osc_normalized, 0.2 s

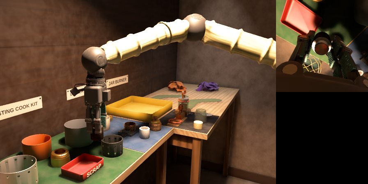R 797 183 993, 0 0 -100, 26 -96 0, 43. Base. Camera 320 854 1298, 42 -88 -22, -90 -43 1

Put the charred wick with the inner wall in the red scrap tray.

[-0.015, 0.256, -0.012, 0.000, 0.000, 0.000, 0.26, 0.000, 0.000, 0.000]
